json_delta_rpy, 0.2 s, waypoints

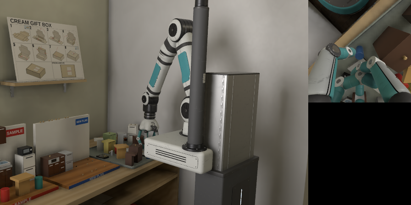R 414 -87 73, 0 0 -100, 100 7 0, 37, tips 0 -27 146, -13 4 121, 15 22 147, -15 22 147, 20 7 93. Base. Camera -687 1110 534, 66 -74 -14, -74 -67 3

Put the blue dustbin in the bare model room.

{"arm": {"position": {"x": 0.2, "y": -0.5, "z": -7.5}, "rotation": {"roll": 0.0, "pitch": 0.0, "yaw": -0.5}, "grip": 0.24, "thumb": {"thumb_x": 0.0, "thumb_y": 0.2, "thumb_z": -0.2}, "index": {"index_x": -2.2, "index_y": 0.6, "index_z": -2.6}, "middle": {"middle_x": -0.1, "middle_y": -0.2, "middle_z": 0.0}, "ring": {"ring_x": 0.0, "ring_y": 0.2, "ring_z": 0.0}, "little": {"little_x": -0.1, "little_y": -0.2, "little_z": 0.8}}, "base": {"forward": -0.2, "left": 0.0, "turn_left": 0.0}}
